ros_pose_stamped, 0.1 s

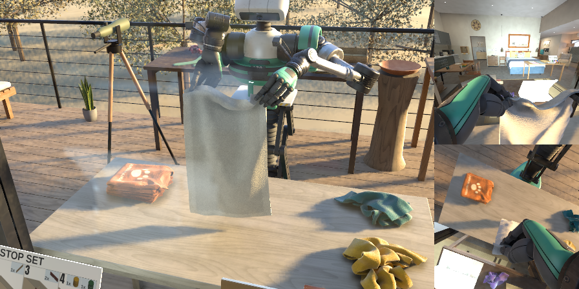R 636 -84 1306, 74 -28 -61, -62 6 -78, 0, tips 16 40 124, 22 51 126, 3 49 126, -13 47 122, -27 47 109. L 634 131 1295, 42 -60 -67, -90 -22 -37, 0, tips 18 -46 123, 22 -56 127, 3 -46 125, -12 -47 122, -27 -47 109. Base. Camera 1795 398 1733, -84 -30 -45, -32 95 -4
right_pose: {position: {x: 0.6358, y: -0.0841, z: 1.3057}, orientation: {x: -0.570, y: 0.693, z: -0.383, w: 0.220}}
right_gripper: {position: 0.0000}
right_thumb: {thumb_x: 0.0162, thumb_y: 0.0399, thumb_z: 0.1240}
right_index: {index_x: 0.0219, index_y: 0.0507, index_z: 0.1258}
right_middle: {middle_x: 0.0029, middle_y: 0.0488, middle_z: 0.1265}
right_ring: {ring_x: -0.0127, ring_y: 0.0470, ring_z: 0.1221}
right_little: {little_x: -0.0270, little_y: 0.0472, little_z: 0.1089}
left_pose: {position: {x: 0.6341, y: 0.1314, z: 1.2947}, orientation: {x: 0.675, y: -0.618, z: 0.394, w: 0.087}}
left_gripper: {position: 0.0000}
left_thumb: {thumb_x: 0.0184, thumb_y: -0.0456, thumb_z: 0.1230}
left_index: {index_x: 0.0222, index_y: -0.0562, index_z: 0.1273}
left_middle: {middle_x: 0.0030, middle_y: -0.0455, middle_z: 0.1246}
left_ring: {ring_x: -0.0122, ring_y: -0.0475, ring_z: 0.1220}
left_little: {little_x: -0.0268, little_y: -0.0473, little_z: 0.1088}
base: {forward: 0.0000, left: 0.0000, turn_left: 0.000}

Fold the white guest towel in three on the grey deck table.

right_pose: {position: {x: 0.6357, y: -0.0841, z: 1.3059}, orientation: {x: -0.570, y: 0.693, z: -0.383, w: 0.220}}
right_thumb: {thumb_x: 0.0211, thumb_y: 0.0784, thumb_z: 0.1013}
right_index: {index_x: 0.0180, index_y: 0.0266, index_z: 0.1137}
right_middle: {middle_x: 0.0054, middle_y: 0.0359, middle_z: 0.1187}
right_ring: {ring_x: -0.0127, ring_y: 0.0468, ring_z: 0.1220}
right_little: {little_x: -0.0273, little_y: 0.0469, little_z: 0.1083}
left_pose: {position: {x: 0.6340, y: 0.1314, z: 1.2949}, orientation: {x: 0.675, y: -0.617, z: 0.394, w: 0.087}}
left_thumb: {thumb_x: 0.0210, thumb_y: -0.0790, thumb_z: 0.1013}
left_index: {index_x: 0.0182, index_y: -0.0251, index_z: 0.1129}
left_middle: {middle_x: 0.0056, middle_y: -0.0360, middle_z: 0.1188}
left_ring: {ring_x: -0.0122, ring_y: -0.0474, ring_z: 0.1219}
left_little: {little_x: -0.0271, little_y: -0.0481, little_z: 0.1088}
base: {forward: 0.0000, left: 0.0001, turn_left: 0.000}
